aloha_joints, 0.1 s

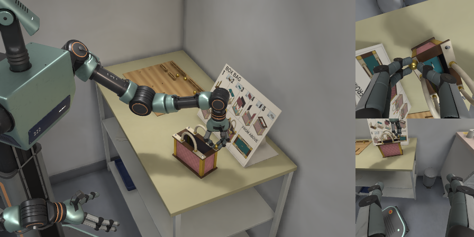R joints -21 45 136 70 -48 60, 409 -154 217, 50 71 -50, 82 -58 0, 126, tips 0 -75 146, 12 74 147, -12 74 147. L joints 46 16 61 11 -107 24, 618 376 140, 1 1 -100, -84 -54 -1, 8, tips 0 12 144, 12 -13 145, -12 -13 145. Torso joints 804. Base. Camera 941 -820 1251, -30 72 -62, 92 39 1
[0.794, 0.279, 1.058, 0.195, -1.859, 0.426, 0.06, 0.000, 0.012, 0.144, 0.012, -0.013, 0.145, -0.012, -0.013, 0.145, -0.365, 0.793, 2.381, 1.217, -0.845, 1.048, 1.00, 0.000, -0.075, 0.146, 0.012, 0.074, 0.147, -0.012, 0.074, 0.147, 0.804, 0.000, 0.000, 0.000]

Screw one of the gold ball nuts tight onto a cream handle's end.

[0.800, 0.276, 1.016, 0.198, -1.836, 0.382, 0.00, 0.000, -0.015, 0.128, 0.012, 0.009, 0.135, -0.012, 0.009, 0.135, -0.353, 0.774, 2.377, 1.211, -0.867, 1.046, 1.00, 0.000, -0.075, 0.146, 0.012, 0.074, 0.147, -0.012, 0.074, 0.147, 0.804, 0.000, 0.000, 0.000]
